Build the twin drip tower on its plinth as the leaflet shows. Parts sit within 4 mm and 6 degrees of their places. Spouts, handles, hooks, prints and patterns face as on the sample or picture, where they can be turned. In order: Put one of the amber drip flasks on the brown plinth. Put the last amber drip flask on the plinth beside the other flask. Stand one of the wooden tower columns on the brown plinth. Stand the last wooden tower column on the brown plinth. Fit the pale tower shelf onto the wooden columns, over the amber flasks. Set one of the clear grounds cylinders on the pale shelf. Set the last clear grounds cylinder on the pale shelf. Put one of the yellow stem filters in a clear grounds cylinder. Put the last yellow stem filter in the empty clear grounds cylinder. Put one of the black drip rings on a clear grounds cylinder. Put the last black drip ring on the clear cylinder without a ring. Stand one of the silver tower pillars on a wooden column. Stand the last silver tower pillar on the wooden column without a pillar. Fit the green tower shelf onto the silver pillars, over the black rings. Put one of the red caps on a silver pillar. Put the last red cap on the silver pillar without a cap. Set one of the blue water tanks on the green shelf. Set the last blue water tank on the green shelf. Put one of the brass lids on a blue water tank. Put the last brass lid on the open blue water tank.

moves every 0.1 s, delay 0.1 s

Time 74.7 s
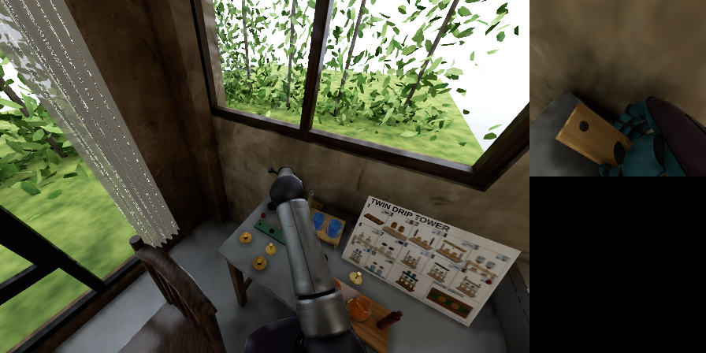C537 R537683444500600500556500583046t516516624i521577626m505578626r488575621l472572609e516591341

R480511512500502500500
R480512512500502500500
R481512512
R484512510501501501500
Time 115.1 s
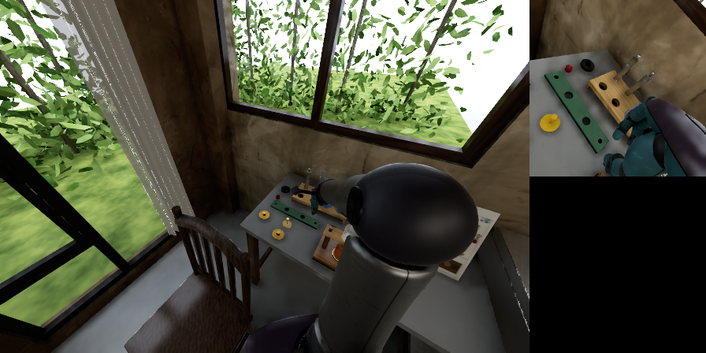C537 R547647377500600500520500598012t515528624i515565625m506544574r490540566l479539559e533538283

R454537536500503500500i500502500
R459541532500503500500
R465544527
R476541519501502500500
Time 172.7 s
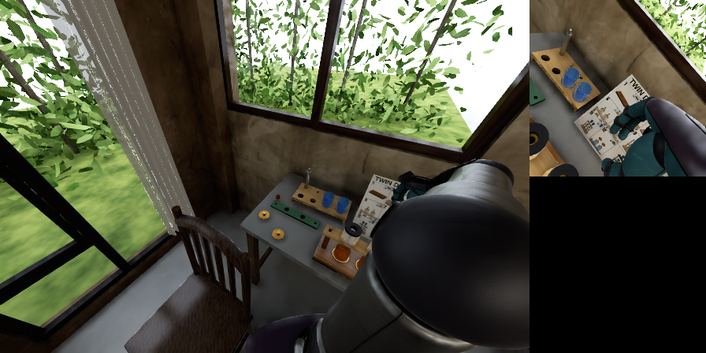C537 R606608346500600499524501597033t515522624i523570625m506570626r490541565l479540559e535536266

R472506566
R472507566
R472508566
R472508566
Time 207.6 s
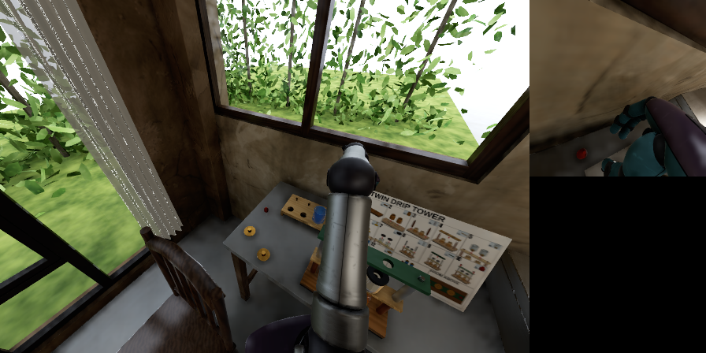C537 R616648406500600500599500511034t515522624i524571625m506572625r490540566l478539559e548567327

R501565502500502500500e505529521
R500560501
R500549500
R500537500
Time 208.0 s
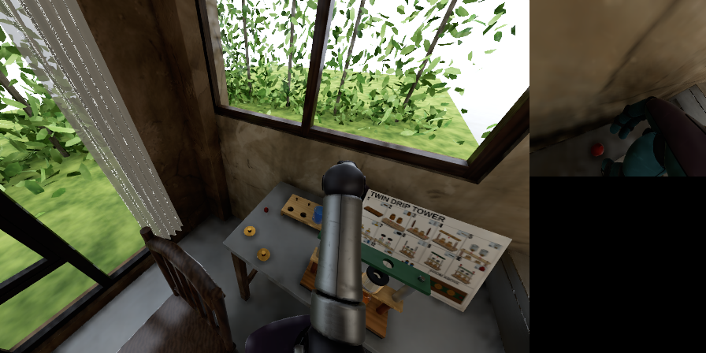C537 R616669407500600500600500509034t515522624i524571625m506572625r490540566l478539559e549576333

R499522499
hold
hold
R500499499
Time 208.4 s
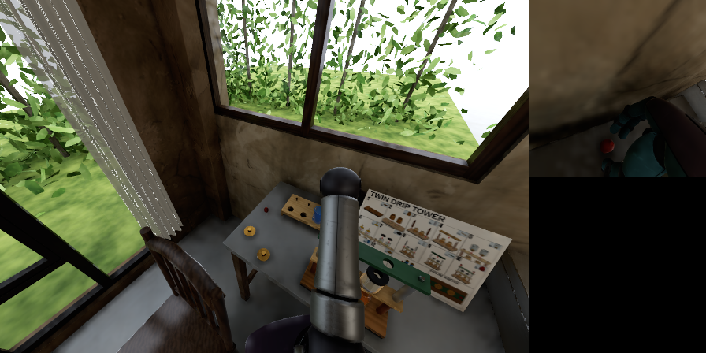C537 R616675407500600500600500509034t515522624i524571625m506572625r490540566l478539559e549579335

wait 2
R506505496
R511511492
R516519489
R517523489
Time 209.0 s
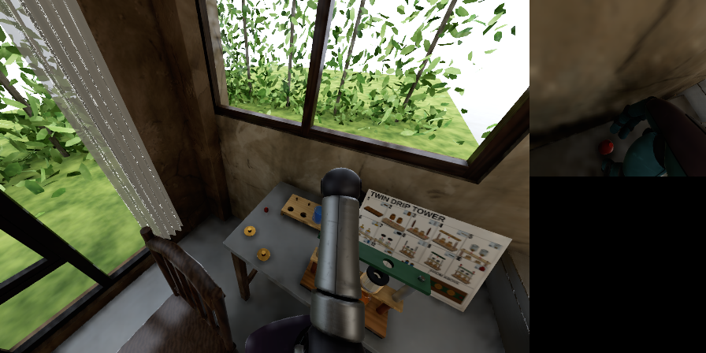C537 R618677406500600500600500509034t515522624i524571625m506572625r490540566l478539559e550580335

R514527491
R509528494
R504525496
R502519498
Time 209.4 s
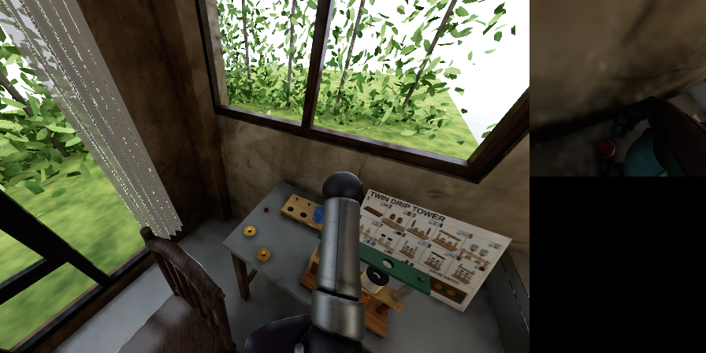C537 R623687403500600500600500509034t515522624i524571625m506572625r490540566l478539559e553585338

R500511499
hold
R499501499
hold
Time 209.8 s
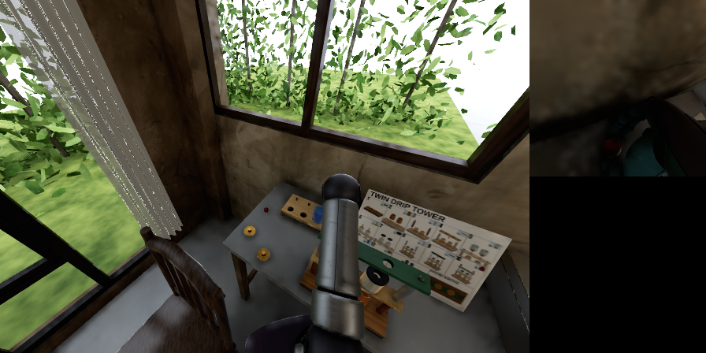C537 R623690403500600500600500509034t515522624i524571625m506572625r490540566l478539559e553587339

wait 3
Rt500504500i500495500m500496500
hold
Rt500504500i500495500m500496500
Rt500504500i500495500m500496500
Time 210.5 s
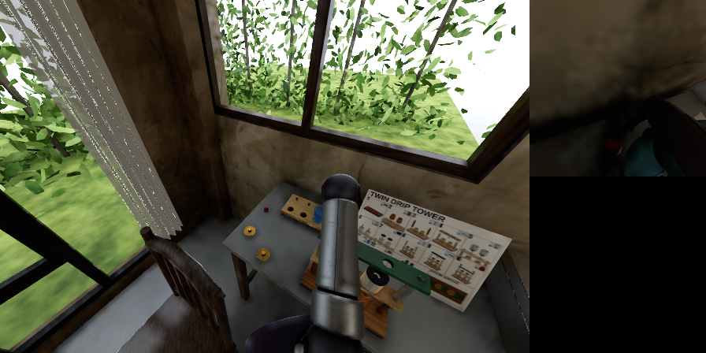C537 R623690403500600500600500509027t515525624i524567625m506568625r490540566l478539559e553587339

Ri500495500m500496500
Rt500503500i500495500m500496500
Rt500503500i500495500m500496500
Rt500499500i500500499m500496500
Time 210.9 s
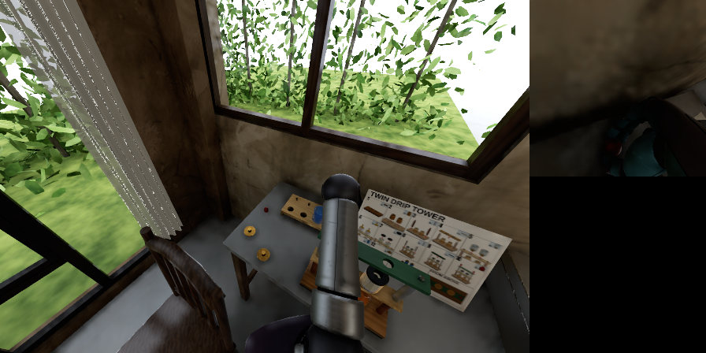C537 R623690403500600500600500509020t515528624i524562626m506564625r490540566l478539559e553587339

Ri500500499m500496500
Ri500501500m500496500
Rt501514497i499493499m500496498r500500499
Rt502525492i498488497m499492496r500500497l501500497
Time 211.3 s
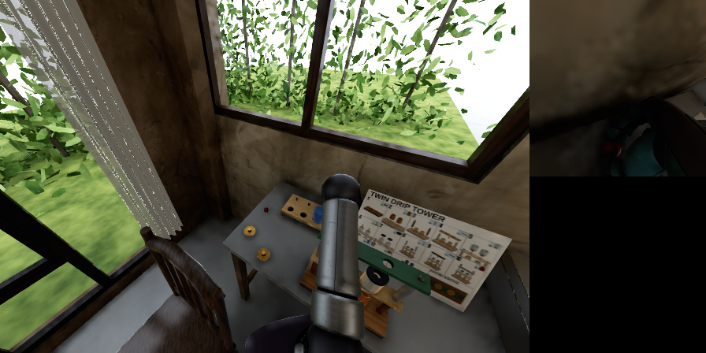C537 R623690403500600500600500509020t515526624i524562625m506560625r490540566l478539559e553587339

R500498500t501519495i499491497m500495497
R498489501t502519494i498490496m500493496r500500497
R494479503t502522493i498488496m500490496r500500497l501501497
R483466510t502524491m499489495
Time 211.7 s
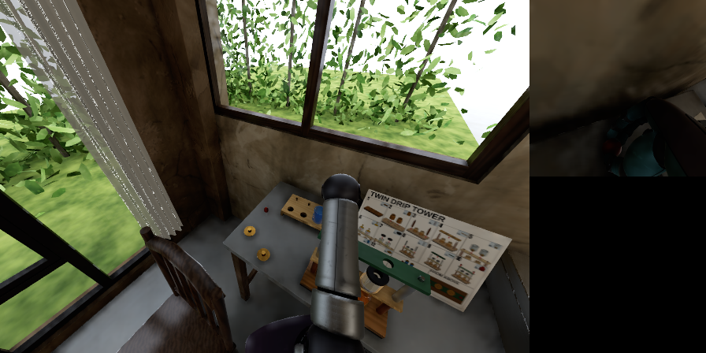C537 R623689403500600500600500509016t515530624i524560625m507561625r490540563l479539556e553586338

R474458515i498487495r500500497
R475449515t503525491i497487495r500501497l500500498
R483442510i497486495m500488495l500500498
R492435504t503525490m500488494r500501497l500500498
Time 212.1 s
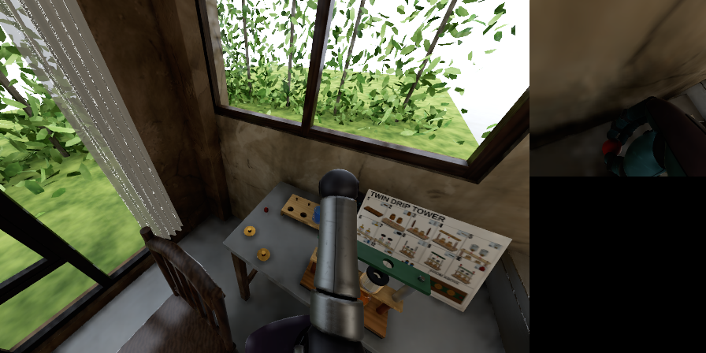C537 R616675408500600500600500509015t515530624i524560625m506561625r490540559l479540553e548579335

R497432499500499500500t503526490l500501498e501469479
R499430495t503527489i497486494m499487494r500501498
R501430492500498500500i497485494
R501430489500497501500t503528489r499501499l500501499
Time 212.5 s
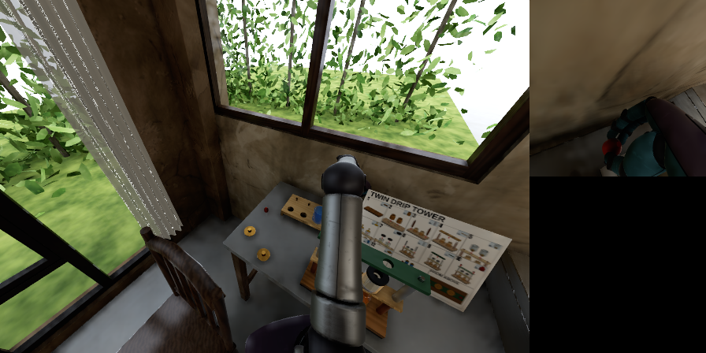C537 R614655408500600500600500510015t515531624i524560625m507561625r490541557l479541551e548571330

R502431485500495501500r499502499
R503433477500493500500t504529488i497484494m499486493
R504438470500491500500
R505447459500487500500t504530487
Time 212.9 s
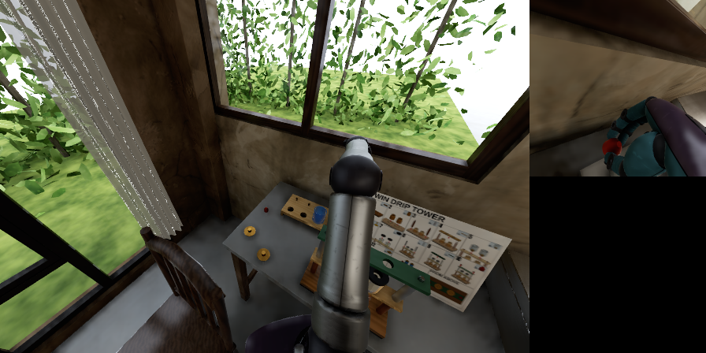C537 R615630403500600500599500516015t515531624i524560625m506561625r490543556l478542550e548557317

R507457449500483500500t504531487i496483493m500485493
R509466440500481500500
R508472436500480500500
R508475434500479500500
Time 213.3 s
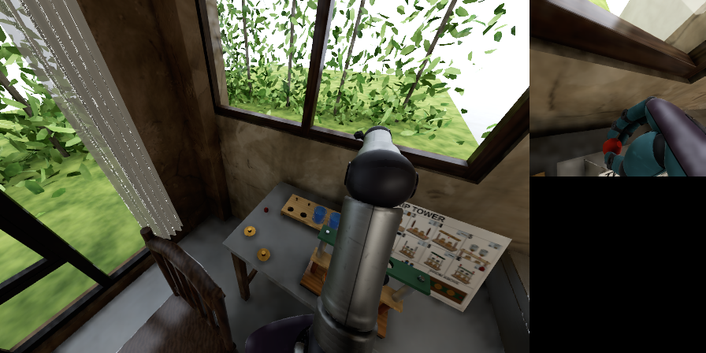C537 R618616386500600500594500534015t515531624i523560625m506561625r490543556l478542550e547545297

R508476434500479500500
R509476434500478500500
R509477434500478500500
R509478433500478500500
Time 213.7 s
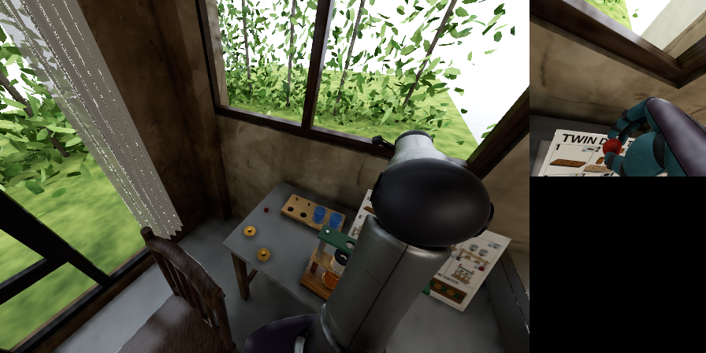C537 R620608365499600500583500556015t515531624i523560625m506561625r490543556l478542550e544538278

R508481432500478500500
R508486434500478500500
R508492439500479500500
R507501453500484500500
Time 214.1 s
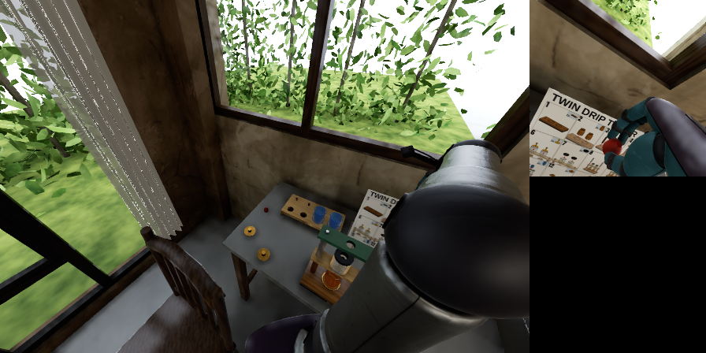C537 R623603346499600500569500573015t515531624i523560625m506561625r490543556l478542550e539536268

R505508468500489499500
R502509483
R501505492500497500500
R500502497
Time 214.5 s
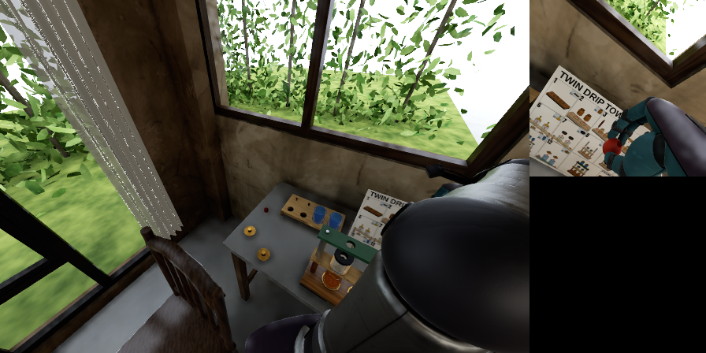C537 R625604333500600500557500582015t515531624i523560625m506561625r490543556l478542550e537536265

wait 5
R500500500
hold
Rt503531487
R499500500
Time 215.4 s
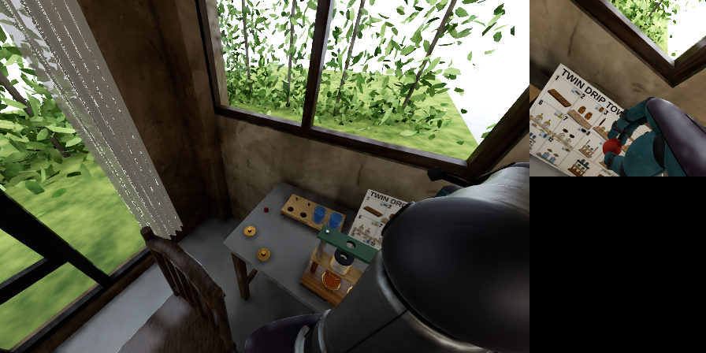C537 R625604332499600500556500583015t515531624i523560625m506561625r490543556l478542550e537536265

hold
hold
B497503500
B489510500
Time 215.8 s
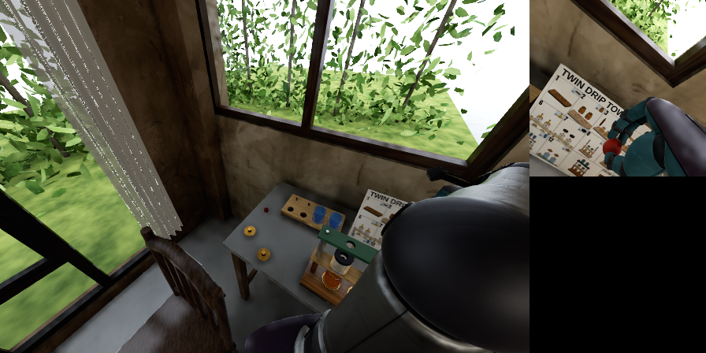C537 R624605332499600500556500583015t515531624i523560625m506561625r490543556l478542550e536536264

B478520500
R498498496 B469530500
B462536500
B458539500
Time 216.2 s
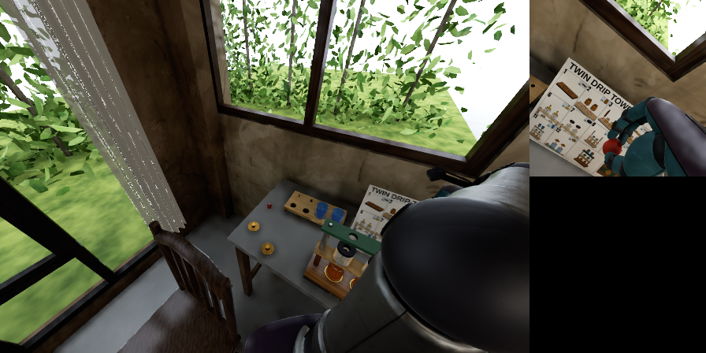C537 R624605332499600500556500583015t515531624i523560625m506561625r490543556l478542550e536536264

B459538500
B463535500
B470528500
B479520500
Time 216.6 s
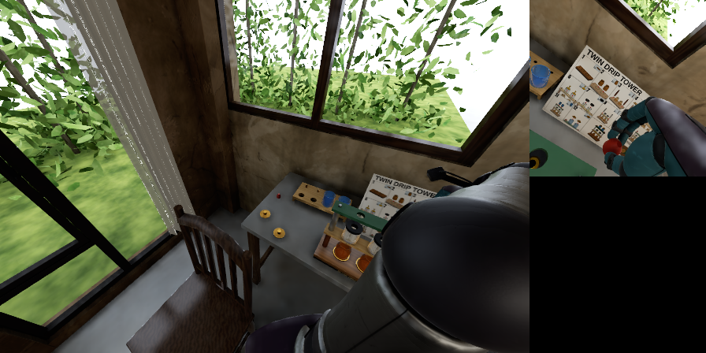C537 R625604332499600500556500583015t515531624i523560625m506561625r490543556l478542550e537536265

B490509500
hold
hold
hold
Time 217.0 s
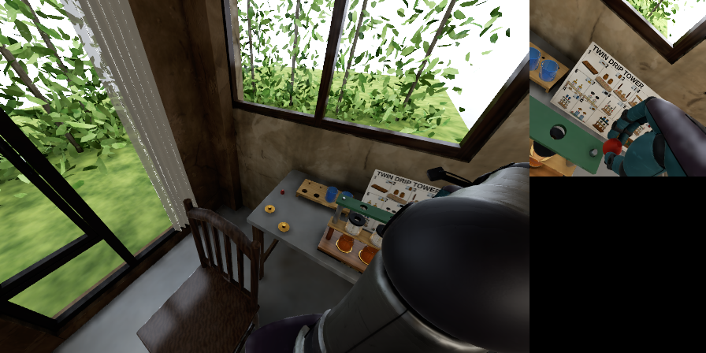C537 R625605332499600500556500583015t515531624i523560625m506561625r490543556l478542550e537536265

hold
hold
hold
Rt502531487i497482492
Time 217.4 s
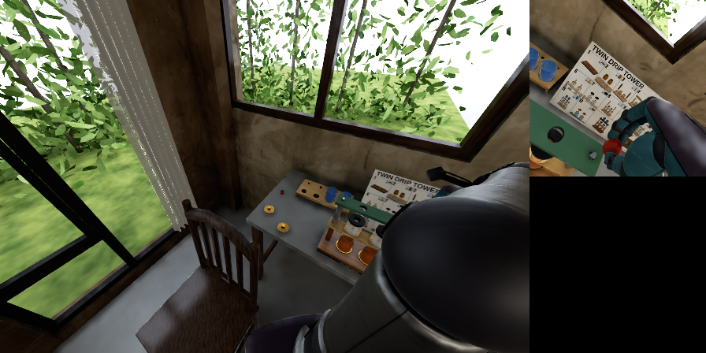C537 R624605332499600500556500583015t515531624i523560625m506561625r490543556l478542550e537536265

hold
hold
R499506499
R498513499500500499500
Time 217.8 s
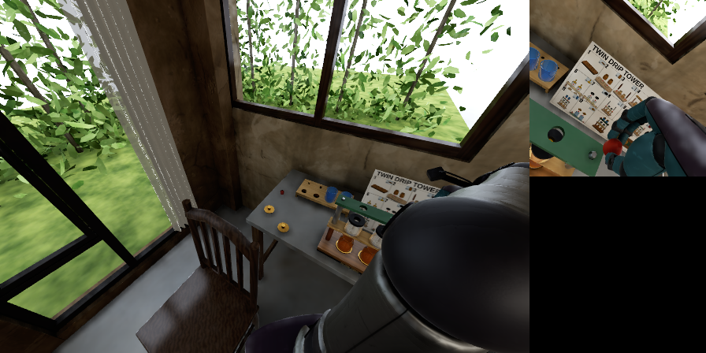C537 R624605332499600500556500583015t513531624i523560625m506561625r490543556l478542550e537536265

R498519499
R498520499
R499515499
hold
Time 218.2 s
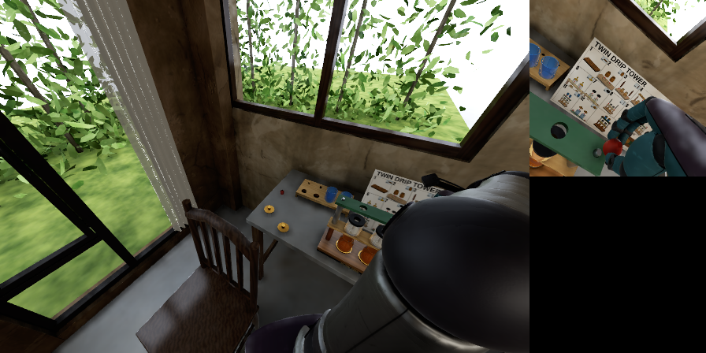C537 R624610332500600500556500583015t513531624i523560625m506561625r490543556l478542550e537536265

hold
Rt505531487
hold
hold
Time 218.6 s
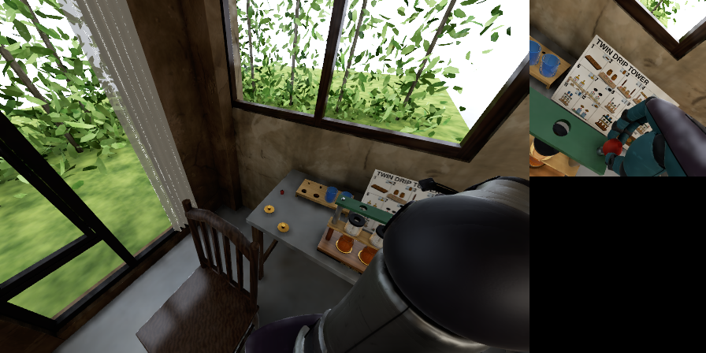C537 R624612332500600500556500583015t514531624i523560625m506561625r490543556l478542550e537536265

R499507500
R498514501
R498516501
R498514500
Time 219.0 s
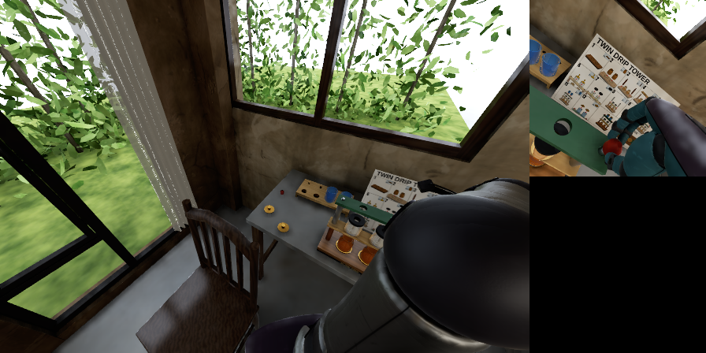C537 R624615332500600500556500583015t514531624i523560625m506561625r490543556l478542550e538536266

R499511500
R499511499
R500512499
R500513499
